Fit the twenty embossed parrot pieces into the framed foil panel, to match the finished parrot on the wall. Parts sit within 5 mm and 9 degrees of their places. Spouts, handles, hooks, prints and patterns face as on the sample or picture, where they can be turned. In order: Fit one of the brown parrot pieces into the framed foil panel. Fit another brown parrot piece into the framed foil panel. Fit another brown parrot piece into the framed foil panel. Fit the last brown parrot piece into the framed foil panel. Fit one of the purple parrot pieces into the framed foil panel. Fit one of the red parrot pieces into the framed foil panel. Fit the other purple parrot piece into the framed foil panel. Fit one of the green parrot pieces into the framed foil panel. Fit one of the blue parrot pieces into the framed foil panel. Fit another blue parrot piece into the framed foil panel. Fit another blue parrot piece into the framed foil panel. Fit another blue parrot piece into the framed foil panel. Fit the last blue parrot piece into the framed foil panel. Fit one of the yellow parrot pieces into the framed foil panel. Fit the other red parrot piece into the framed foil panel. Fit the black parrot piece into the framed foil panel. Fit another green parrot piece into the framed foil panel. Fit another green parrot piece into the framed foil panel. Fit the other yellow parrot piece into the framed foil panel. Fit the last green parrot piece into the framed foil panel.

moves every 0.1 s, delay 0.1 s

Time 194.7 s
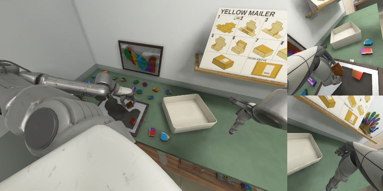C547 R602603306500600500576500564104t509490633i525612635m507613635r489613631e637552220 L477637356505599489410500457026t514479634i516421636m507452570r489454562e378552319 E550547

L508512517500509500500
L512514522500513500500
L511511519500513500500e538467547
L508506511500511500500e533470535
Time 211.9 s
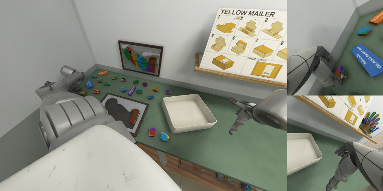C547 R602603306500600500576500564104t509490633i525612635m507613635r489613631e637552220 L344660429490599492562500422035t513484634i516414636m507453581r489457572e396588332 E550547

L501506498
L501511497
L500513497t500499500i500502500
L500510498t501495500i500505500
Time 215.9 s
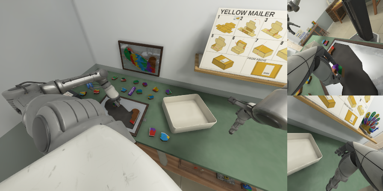C547 R602603306500600500576500564104t509490633i525612635m507613635r489613631e637552220 L451654370508599509433499574023t514477634i517424636m507452568r489454561e383579320 E550547

L540504478499534500500
L534505481500528500500
L525505486500520499500
L516504490500513499500
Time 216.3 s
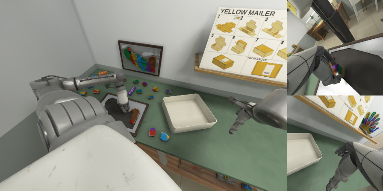C547 R602603306500600500576500564104t509490633i525612635m507613635r489613631e637551220 L468657360511599503477499597023t514477634i517424636m507452568r489454561e394582334 E550547

L508503494500507500500
hold
hold
L500499499
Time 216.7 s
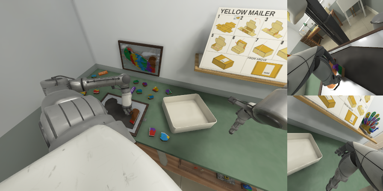C547 R602603306500600500576500564104t509490633i525612635m507613635r489613631e637551220 L472659358512599502489500599023t514477634i517424636m507452568r489454561e398585337 E550547

hold
hold
L500502498500498500500
L499506497500496500500
L499508497
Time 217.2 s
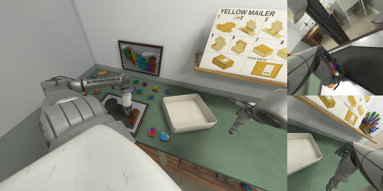C547 R602603306500600500576500564104t509490633i525612635m507613635r489613631e637551220 L472660357512599502487500599023t514477634i517424636m507452568r489454561e398585337 E550547

L500506497
L502504497
L502502496
L502501496
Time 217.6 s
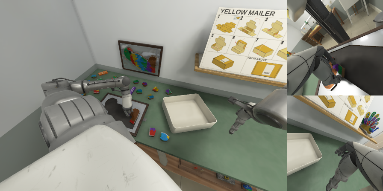C547 R602603306500600500576500564104t509490633i525612635m507613635r489613631e637551220 L473663357512599502485500599023t514477634i517424636m507452568r489454561e398587336 E550547

L501501497
L500502499
L499503500t501493499i500507499r500499500
L500502500t501498500i500502500r500499500
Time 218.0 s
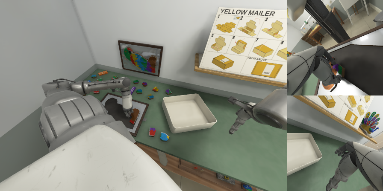C547 R602603306500600500576500564104t509490633i525612635m507613635r489613631e637551220 L473664356512599502486500599023t514477634i517424636m507452568r489454561e398588336 E550547

Lt500501500i500499500r500501500
L500500499r500501500
Lt500502500
Li501500500
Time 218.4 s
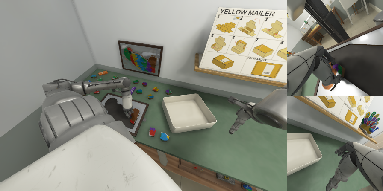C547 R602603306500600500576500564104t509490633i525612635m507613635r489613631e637551221 L473664357512599502486499599024t514477634i517422636m507452568r489455561e399588336 E550547

Lt499504500i500498500
Lt499507500i500494500m500501503r500501503
Lt499507500m500500506r500501506
Lt499506500m500500506r500501506
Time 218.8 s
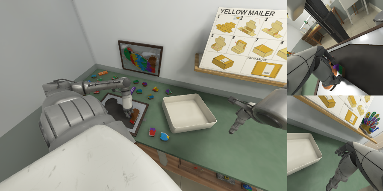C547 R602603306500600500576500564104t509490633i525612635m507613635r489613631e637551221 L473664357512599502486499599029t513481634i517418636m507453570r489455563e399588336 E550547

L500498500t499504500m500500507r500501506
L501489502500497500500i499500500m500501506r500501504
L502480506500493500500t500502500i500498500r500500503
L505478512500487500500t500503500i500495500r500500502
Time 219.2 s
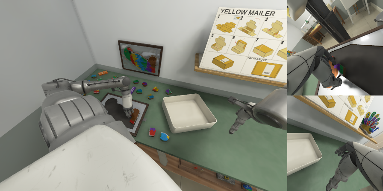C547 R602603306500600500576500564104t509490633i525612635m507613635r489613631e637551220 L473660358511599503481499598035t513486634i516416636m507453579r489457570e398586336 E550547

L508481519499480501500t499504500i500493500m500500501
L510485527499472501500t500503500
L512488535499465501500t500501500
L514491538499461501500
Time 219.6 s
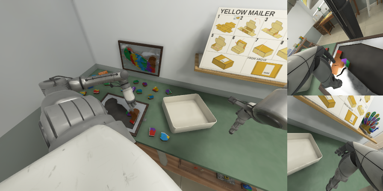C547 R602603306500600500576500564104t509490633i525612635m507613635r489613631e637551220 L477654370508600505445500584042t512489634i516409636m507453580r489457571e398585336 E550547

L516493540499459501500
L516495541500459501500
L516497542500459501500
L516499542500458500500
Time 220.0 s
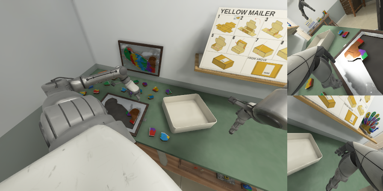C547 R602603306500600500576500564104t509490633i525612635m507613635r489613631e637551220 L484652387502600506408500539042t512489634i516409636m507453580r489457571e400588337 E550547

L515500542499458500500
L515501542499458500500
L516501543500458500500
L516502542501459499500e524528503
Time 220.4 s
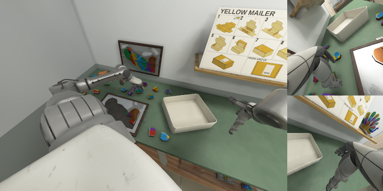C547 R602603306500600500576500564104t509490633i525612635m507613635r489613631e637551220 L489653403499600503401499486042t512489634i516409636m507453580r489457571e403591338 E550547

L516503542501459499500e531535502
L516505541500458499500e539538503
L516505542500458499500e547538505
L515505541501459499500
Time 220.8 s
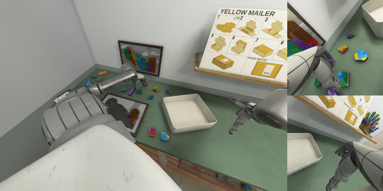C547 R602603306500600500576500564104t509490633i525612635m507613635r489613631e637551220 L496655421499600500426499433042t512489634i516409636m507453580r489457571e415604340 E550547

L515506539501460500500
L514507534501465500500
L512507528502471501500
L508507519502479501500
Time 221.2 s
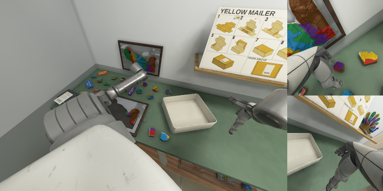C547 R602603306500600500576500564104t509490633i525612635m507613635r489613631e636551220 L501658439501600499476499403042t512489634i516409636m507453580r489457571e441616344 E550547

L505505512502486501500
L503504506501493501500
hold
hold
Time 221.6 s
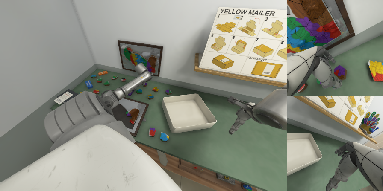C547 R601603305500600500576500564104t509490633i525612635m507613635r489613631e636551220 L503660443500600499488499401042t512489634i516409636m507453580r489457571e448617345 E550547

hold
L500503498
L501507499
L501511499
L500512499i500501500
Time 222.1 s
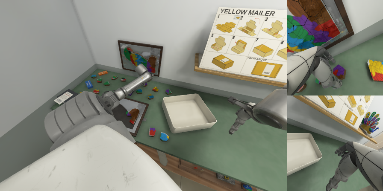C547 R602603306500600500576500564104t509490633i525612635m507613635r489613631e637551220 L503662443500600500488500401042t512489634i516409636m507453580r489457571e449618345 E550547

L500510498t501496500i500504500
L500506498t501493500i500507500
L500502498t502490500i500510499
Lt501492500i500510499
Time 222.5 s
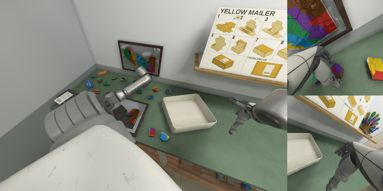C547 R602603305500600500576500564104t509490633i525612635m507613635r489613631e637551220 L503667443500600500488500401034t513484634i516414636m507453580r489457571e450619344 E550547

L500499499t501493500i500505500
Lt499501500
Lt500497499i501507499m500500497r500500497
Lt499497499
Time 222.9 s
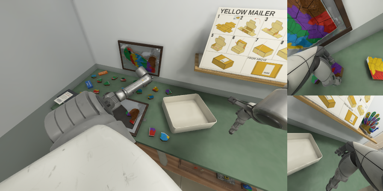C547 R602603306500600500576500564104t509490633i525612635m507613635r489613631e637551220 L503667443500600500488500401030t513481634i516417636m507453580r489457571e450619344 E550547

L500498498t500492499i501509499m500500496r500500497
L500493498t500491499i500507499m500500497r500500497
L499487498t500491499m500500497r500500497
L499482496501503500500t500492499m500500497r500500497
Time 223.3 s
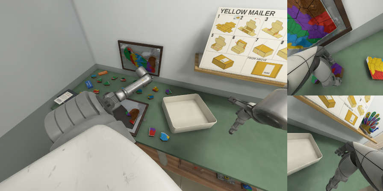C547 R602603306500600500576500564104t509490633i525612635m507613635r489613631e636551220 L503666443500600500488500401030t513483634i516420635m507453576r489457568e450619344 E550547

L498481493500507500500t500493499i501507499m500500497r500499497
L495482488500513500500
L494482482500519500500t500493499m500499497r500499498
L491485475500527500500t500492499r500499498
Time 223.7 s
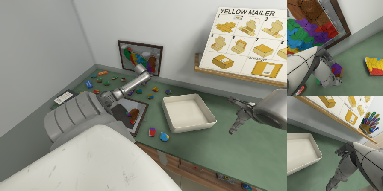C547 R601603305500600500576500564104t509490633i525612635m507613635r489613631e636551220 L502659439500600500475500403030t513483634i516420635m507453572r489456564e440616344 E550547

L489487470499534500500
L488489466499538499500
L488490465499539499500
L487492464499540499500
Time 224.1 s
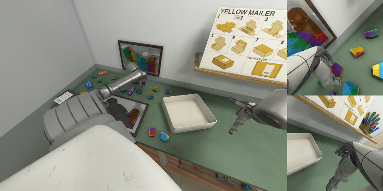C547 R602603306500600500576500564104t509490633i525612635m507613635r489613631e637551220 L498654427499600500432500426030t513482634i516420635m507452570r489455562e421607342 E550547

L487494464499541500500
L488495463499541500500
L488496464499541499500
L487497464499541499500
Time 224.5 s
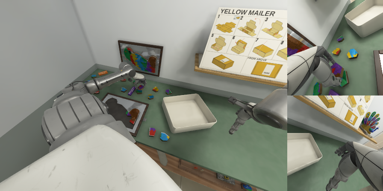C547 R602603306500600500576500564104t509490633i525612635m507613635r489613631e637551220 L494653414499600501405499469030t513482634i516420635m507452570r489455562e411596343 E550547

L487498464499541499500
L488498464498540500500
L488498464498540500500
L488499464499541500500t500493499r500499500
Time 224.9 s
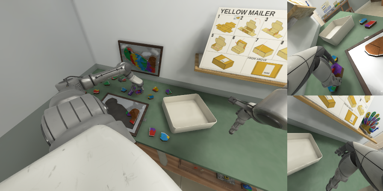C547 R602603306500600500576500564104t509490633i525612635m507613635r489613631e637551220 L488652398500600501406500534030t513482634i516420635m507452570r489455562e408589344 E550547

L487500464499541500500t500493499
L487499464499541501500t500492499
L487499464499541501500
L488500463499541501500t500492499
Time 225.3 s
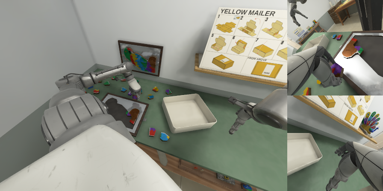C547 R602603306500600500576500564104t509490633i525612635m507613635r489613631e637551220 L482652383500600501441499581030t513482634i516420635m507452570r489454562e409587346 E550547

L488501464499540501500t500492499
L488501464499540501500t500492499
L488501464499540501500t500493499e504489508
L487503464499541500500t500493499e504484510
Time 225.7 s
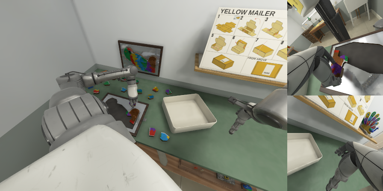C547 R602603306500600500576500564104t509490633i525612635m507613635r489613631e637551220 L478653368500600501495499600030t513482634i516420635m507452570r489454562e409584348 E550547

L487503464500541500500t500493499e505479512
L488504464500540501500t500492499e506481512
L488504465500538501500t500492499e508485511
L490505470499533500500t500492500e506496506
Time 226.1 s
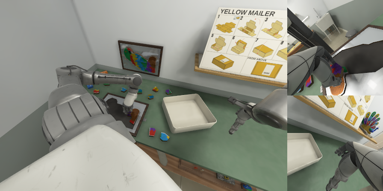C547 R602603306500600500576500564104t509490633i525612635m507613635r489613631e637551220 L472655353500600501552499586030t513482634i516420635m507452570r489454562e411576352 E550547

L492505475499526500500t500493500e506500504
L493506482499519500500t500493499e507498505
L495505488500513500500t500492499e506499504
L498503493500507500500
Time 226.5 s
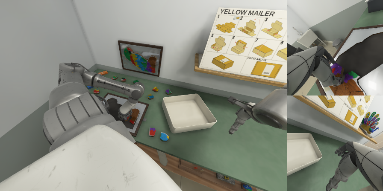C547 R602603306500600500576500564104t509490633i525612635m507613635r489613631e637551221 L469658345500600500577500564031t513483634i516420635m507452570r489454562e412575354 E550547

L499501496t500493499
Lt500493499
Lt500493499
L500499499t500492499
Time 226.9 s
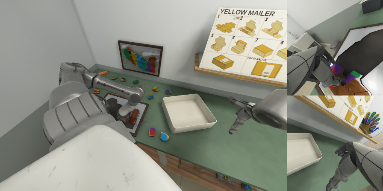C547 R602603306500600500576500564104t509490633i525612635m507613635r489613631e637551221 L469659343500600500581500559030t513482634i516420635m507452570r489454562e413575354 E550547

Lt500492499
L500500499t500492499
L500503498t500493499
L500507498t500493499
L499510498t500493499
L499512499t500494500i501505500
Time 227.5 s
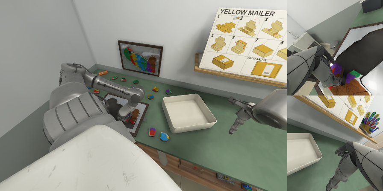C547 R602603306500600500576500564104t509490633i525612635m507613635r489613631e637551221 L469661343500600500581500559031t513482634i516420635m507452570r489454562e413577353 E550547

L500509498t500498500i500502500
L500505498t500501500i500499500
L500502498
L500500498t500501500i500499500
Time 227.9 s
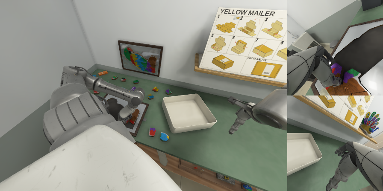C547 R602603306500600500576500564104t509490633i525612635m507613635r489613631e637551220 L469665343500600500581500559032t513483634i516419636m507452570r489454562e413580353 E550547

L500498498502500498500t500501500i500499500
L499497498504500496500t500503500i500497500
L497496498506500492500t499504500i500496500
L497495497507500489500t500503500i500495500m500501503r500501503
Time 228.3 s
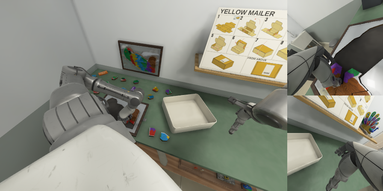C547 R602603306500600500576500564104t509490633i525612635m507613635r489613631e637551220 L468665343504600503581495559035t513486634i516416636m507452570r489454562e410577351 E550547

L498495497507500489500t500501500m500501506r500501505
L501495499506500492500t500499500m500500507r500501506
L505497502504500495500m500500506r500501505
L508499505m500500504r500502504
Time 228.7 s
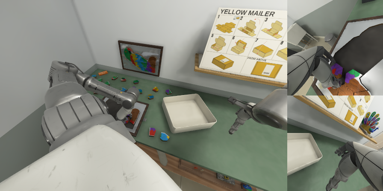C547 R602603306500600500576500564104t509490633i525612635m507613635r489613631e637551221 L469663343517598513579479558038t512487634i516412636m507453576r489455567e406571350 E550547

L509499506r500501503
L509499505
L507499503m500500501
L504499502
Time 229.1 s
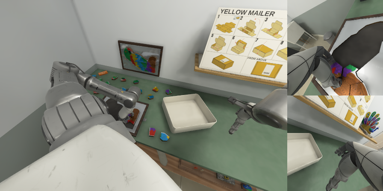C547 R602603306500600500576500564104t509490633i525612635m507613635r489613631e637551220 L473663346518597513578478558038t513487634i516412636m507453579r489456571e408573350 E550547

L501497500
L498495498499500501500
L498492497497500505500
L499490498494500509500
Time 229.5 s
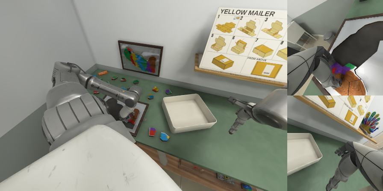C547 R602603306500600500576500564104t509490633i525612635m507613635r489613631e637551221 L473662346517598512579479558038t513487634i516412636m507453580r489456571e409573352 E550547

L501491500492500512500
L502493500491500513500
L502496500494500508500
L501498499498500503500
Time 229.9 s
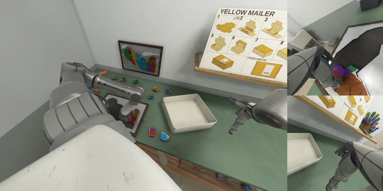C547 R602603306500600500576500564104t509490633i525612635m507613635r489613631e637551220 L473659346501600501581499559038t513487634i516412636m507453580r489456571e416577355 E550547

hold
hold
hold
R500494499e500496500 L500494500e501500499
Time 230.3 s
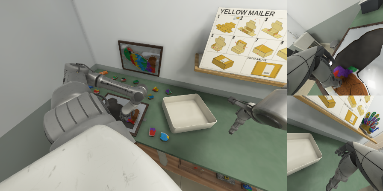C547 R602603306500600500576500564104t509490633i525612635m507613635r489613631e637551221 L473659346500600500581500559038t513487634i516412636m507453580r489456571e416577356 E550547

R500487499e500488500 L500486500e501492499
R500480498e500482500 L499481498e501484500
R500481498e500482500 L499481498e502483500
R500487498e500488501 L500487498e502489500
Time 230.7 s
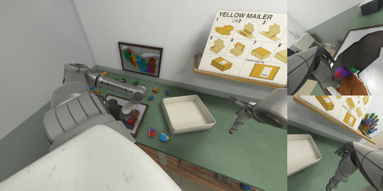C547 R602603306500600500576500564104t509490633i525612635m507613635r489613631e637551220 L473658346500600500581500559038t513487634i516412636m507453580r489456571e415577355 E550547

L500494499
hold
hold
hold
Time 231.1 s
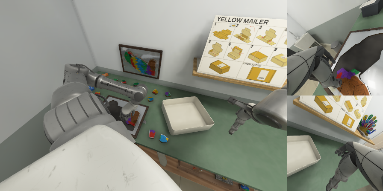C547 R602603306500600500576500564104t509490633i525612635m507613635r489613631e637551220 L473659346500600500581500559038t513487634i516412636m507453580r489456571e416578355 E550547

hold
L504501496500498500500t499504500i500496500
L510503493500495501500e510505505
L519504488500489501500e516508507
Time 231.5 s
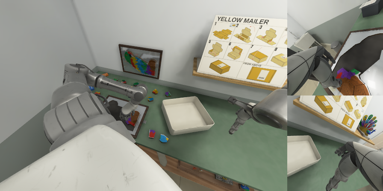C547 R602603306500600500576500564104t509490633i525612635m507613635r489613631e637551221 L474659345500600500579500561041t512488634i516410636m507453580r489456571e417579356 E550547

L528505483500484500500e517515505
L538506476500478499500i500499500
L546507471500474499500
L550507468500471500500
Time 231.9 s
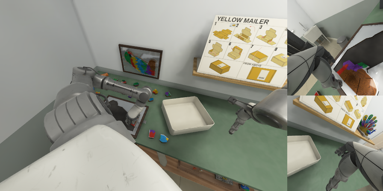C547 R602603306500600500576500564104t509490633i525612635m507613635r489613631e637551220 L484662339499600500565500576044t512490634i516408636m507453580r489456571e423584357 E550547

L552508467500470500500
L546508470500473499500
L538507476500478499500
L527506483500484499500
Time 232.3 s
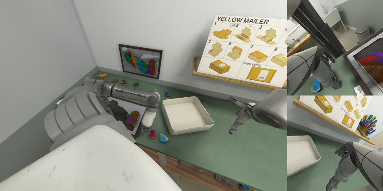C547 R602603306500600500576500564104t509490633i525612635m507613635r489613631e636551221 L507666325498600500525500597044t512491634i516408636m507453580r489456571e434601354 E550547

L518505488500489498500
L509504493500494498500
L503502496
L501500498500499500500
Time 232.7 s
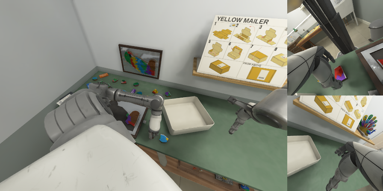C547 R602603306500600500576500564104t509490633i525612635m507613635r489613631e636551221 L514668321499600500512500599044t512491634i516408636m507453580r489456571e435605352 E550547

L500499499
hold
hold
L500503500
